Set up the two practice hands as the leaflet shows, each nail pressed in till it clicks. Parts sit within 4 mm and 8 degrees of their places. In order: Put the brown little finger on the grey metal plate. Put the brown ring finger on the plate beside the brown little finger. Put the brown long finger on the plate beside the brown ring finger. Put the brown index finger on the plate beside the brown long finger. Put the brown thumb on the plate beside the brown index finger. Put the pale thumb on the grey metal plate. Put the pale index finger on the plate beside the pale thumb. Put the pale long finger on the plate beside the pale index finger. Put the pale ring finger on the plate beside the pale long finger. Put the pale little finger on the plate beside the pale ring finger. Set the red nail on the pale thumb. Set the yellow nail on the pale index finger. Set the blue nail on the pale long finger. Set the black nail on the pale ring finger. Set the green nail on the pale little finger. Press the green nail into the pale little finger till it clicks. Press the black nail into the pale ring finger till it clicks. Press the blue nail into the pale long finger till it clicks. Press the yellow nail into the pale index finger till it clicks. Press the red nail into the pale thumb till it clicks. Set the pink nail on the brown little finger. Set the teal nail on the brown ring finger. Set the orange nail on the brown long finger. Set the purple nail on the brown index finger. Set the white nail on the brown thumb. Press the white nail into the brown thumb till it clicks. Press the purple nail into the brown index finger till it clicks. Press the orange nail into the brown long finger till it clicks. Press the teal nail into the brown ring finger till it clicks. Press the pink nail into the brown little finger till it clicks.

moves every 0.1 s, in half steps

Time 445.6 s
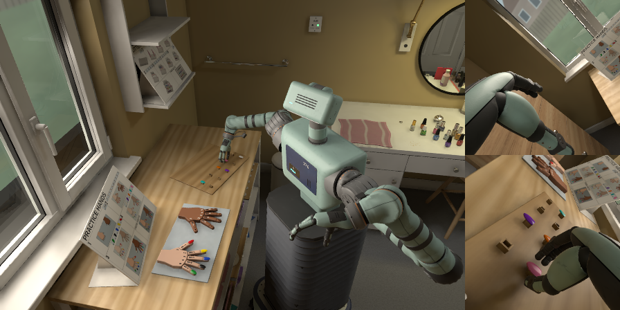C535 R483779641499600497447497415027t512520605i517559605m503560605e558716640 L543668400458591498591542504080t513510603i518411604m503410605e632692396

hold
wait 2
Rt500505500i500495500m500495500
hold
Rt500505500i500495500m500495500
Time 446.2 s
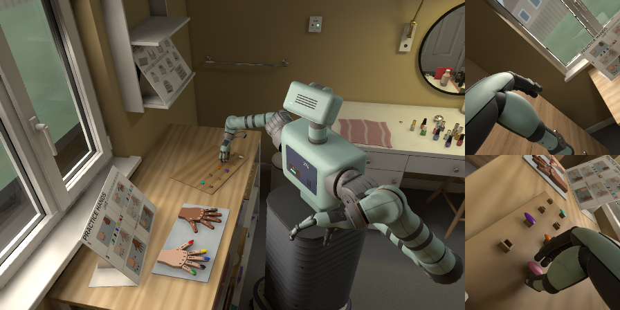C535 R483779641499600497447497415020t513523605i517555605m503556605e558716640 L543668400458591498591542504080t513510603i518411604m503410605e632692396

Rt500505500i500495500m500495500
Rt500505500i500495500m500495500
Rt500505500i500495500m500495500
Rt500501500m500495500
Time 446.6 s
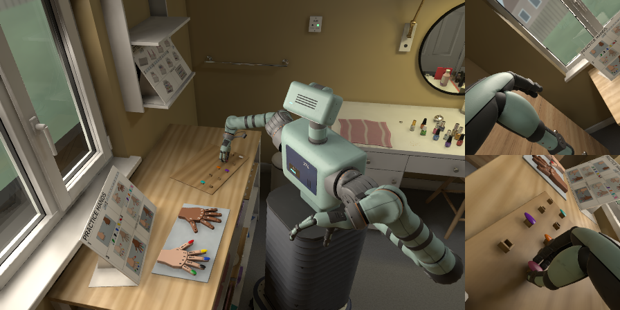C535 R483779641499600497447497415011t513527605i517551606m503551606e558716640 L543668400458591498591542504080t513510603i518411604m503410605e632692396

Rt500504498i500498499m500499499
Rt500506498i500498499
hold
hold
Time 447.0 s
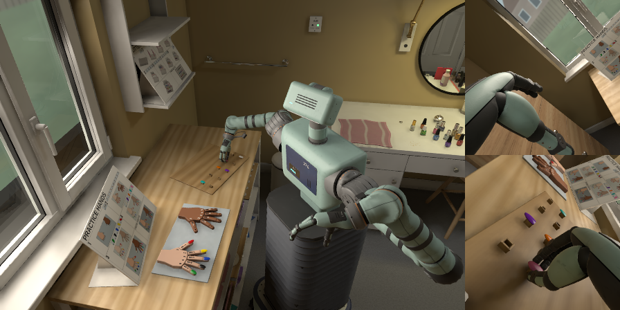C535 R483779641499600497447497415011t512527604i518550605m503551605e558716640 L543668400458591498591542504080t513510603i518411604m503410605e632692396

Ri500497499
hold
hold
R500484500
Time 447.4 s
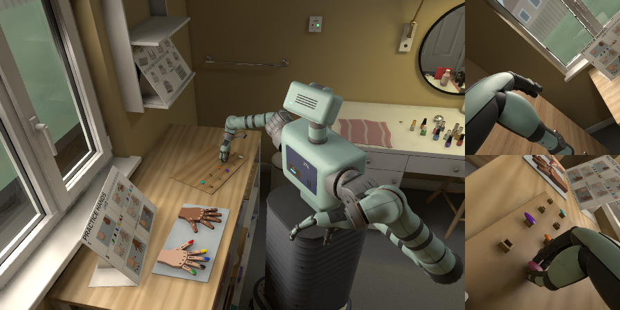C535 R483779641499600497447497415010t512528604i518550605m503551605e558716640 L543668400458591498591542504080t513510603i518411604m503410605e632692396

R500468497
R499454486500496500500
R495448469500490500500
R494458441500484500500
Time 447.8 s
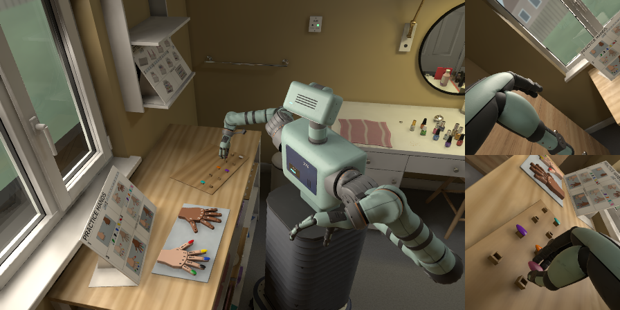C535 R482770637499600498450497413010t512528604i518550605m503551605e559710642 L543668400458591498591542504080t513510603i518411604m503410605e632692396

R490470414500482500500
R490480400499480499500
R488488396497478500500
R489492394497478500500
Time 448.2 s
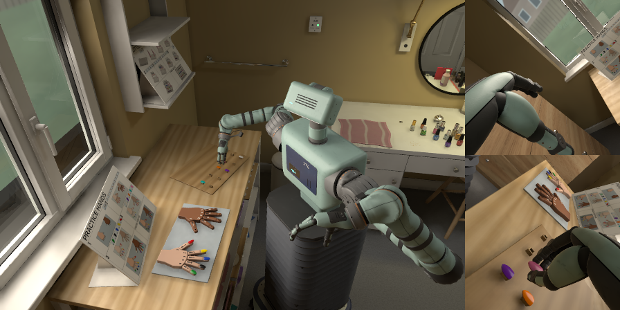C535 R480766616499600498464498407010t512528604i518550605m503551605e557709643 L543668400458591498591542504080t513510603i518411604m503410605e632692396

R489494394497478500500
R489498394499478501500
R488500396500478500500t501504499
R488502396499478499500
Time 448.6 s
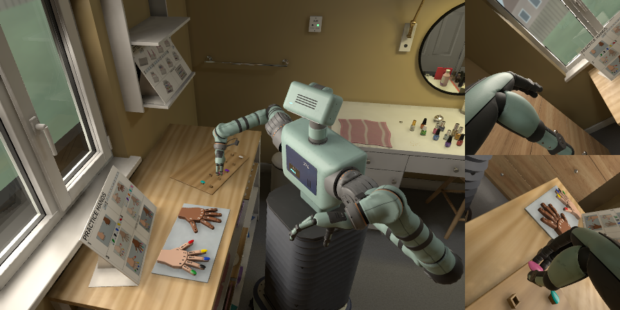C535 R478766593500600498480498402010t512528604i518550605m503551605e546710643 L543668400458591498591542504080t513510603i518411604m503410605e632692396

R489504394497478500500
R489506394499478501500
R488508396499478501500
R488510399497480500500
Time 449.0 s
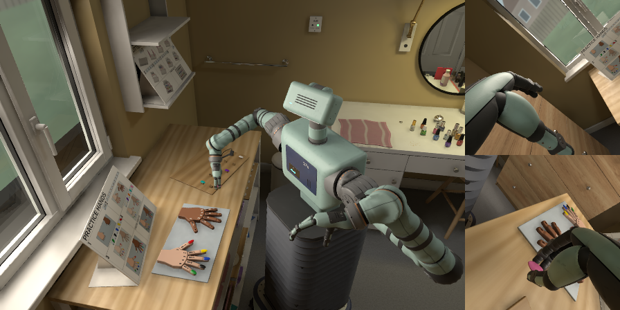C535 R475768569500600498497498400010t513528604i518550605m503551605e528714640 L543668400458591498591542504080t513510603i518411604m503410605e632692396

R488510402497480500500
R490510414499482501500
R491508428499486501500e446538458
R494504447497488500500e462534464
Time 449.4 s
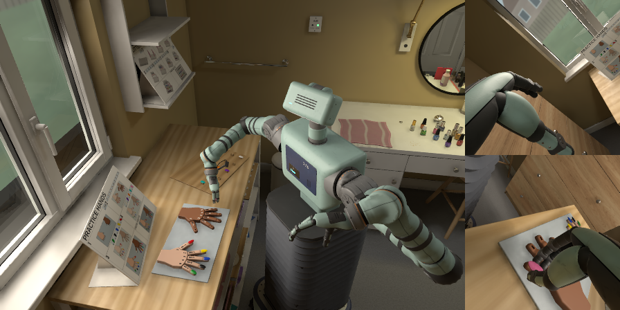C535 R473771550501600497510497401010t513528604i518550605m503551605e512721631 L543669400458591498591542504080t513510603i518411604m503410605e632692396

R498502466497492500500
R502500483500496500500
R501498496
hold
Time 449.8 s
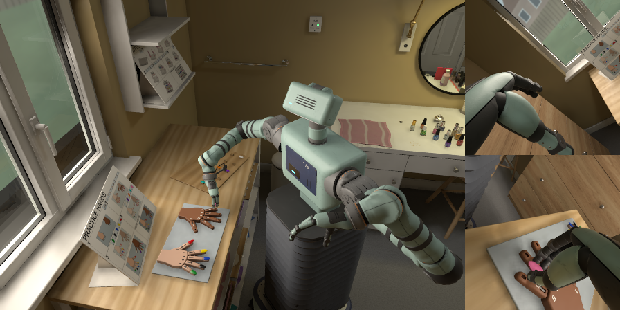C535 R473772545501600497515497401010t513528604i518550605m503551605e508724628 L543668400458591498591542504080t513510603i518411604m503410605e632692396

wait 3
R501498501
R503498503
hold
R501498501
hold
hold
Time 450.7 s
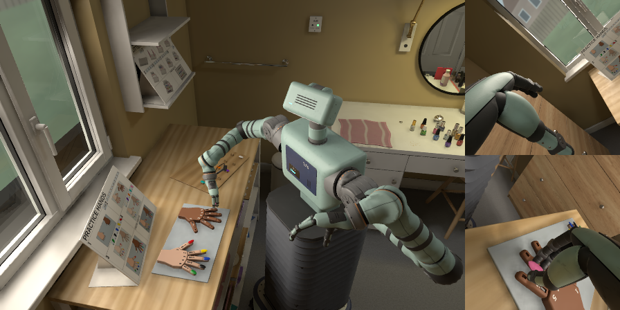C535 R473772545501600497515497401010t513528604i518550605m503551605e509724628 L543668400458591498591542504080t513510603i518411604m503410605e632692396

R500502503500498500500
R500506503499494501500
R500508503499492501500
R502510504500492500500
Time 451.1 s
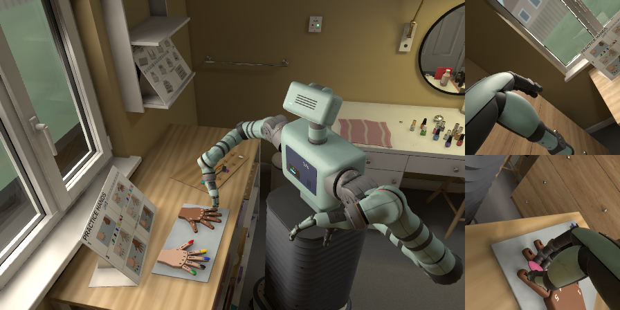C535 R472774546500600497519497402010t513528604i518550605m503551605e509725627 L543668400458591498591542504080t513510603i518411604m503410605e632692396

R502514504
R501516501500498500500
R501512501
R501508501
